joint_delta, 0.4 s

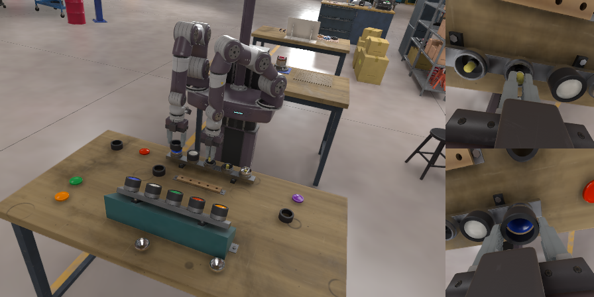R joints -3 0 68 103 0 8 3, 295 -177 964, 0 0 -100, 0 -100 0, 58. L joints -39 44 14 122 1 0 38, 295 -1 939, 1 0 -100, 0 -100 0, 12. Torso joints 841. Base. Camera 1459 394 1752, -82 -24 -53, -34 94 10

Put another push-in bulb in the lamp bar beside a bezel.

R500544530469503459498490 L492523515490502472505488 B500500500
